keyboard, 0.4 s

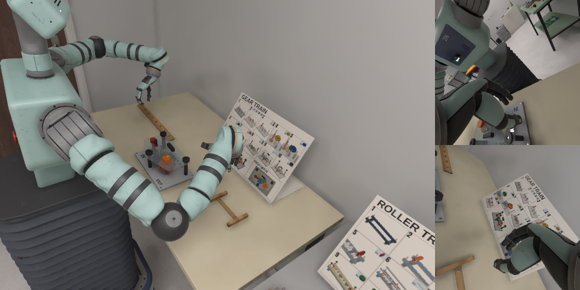R 96 640 759, 0 100 0, 43 1 90, 28, tips 13 19 105, 20 59 105, 5 60 105. L -283 593 1121, 1 100 1, 52 -1 85, 31, tips 13 -17 105, 20 -61 106, 5 -61 105. Base. Camera 807, 4 59 81, 100 -7 0

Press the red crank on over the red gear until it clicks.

esc
